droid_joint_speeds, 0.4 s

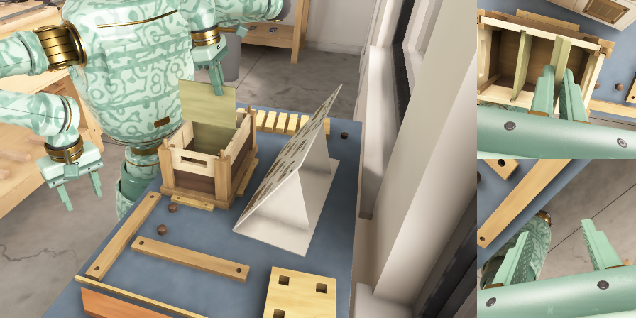R joints 123 72 -119 117 -117 98 13, 421 -363 154, 0 -1 -100, -1 -100 1, 56. L joints 114 13 -82 101 145 -133 -13, 440 23 300, 18 12 -98, 50 -87 -2, 8. Torso joints 293. Base. Camera 1066 -485 682, -59 54 -60, 67 74 0

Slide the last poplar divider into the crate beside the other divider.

[0.00, 0.00, 0.00, 0.00, 0.00, 0.00, 0.00, 0.49, -0.09, -0.07, -0.03, -0.01, -0.12, 0.05, 0.01, 1.00, 0.000, 0.000, 0.000, 0.000]
